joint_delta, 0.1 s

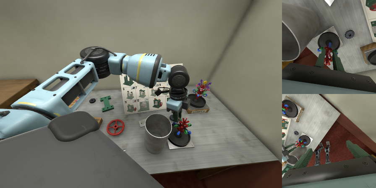R joints 138 37 -82 77 -76 115 -136, 535 -257 384, 0 0 -100, 0 -100 0, 110. L joints 122 30 -99 101 102 -71 154, 489 64 144, -2 -25 -97, 100 -8 0, 24. Torso joints 426. Base. Head 36 41. Camera 172 49 523, 61 44 -66, 59 -81 0

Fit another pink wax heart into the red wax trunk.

R500500500500500500501500 L518535512515517473485500 B500500500
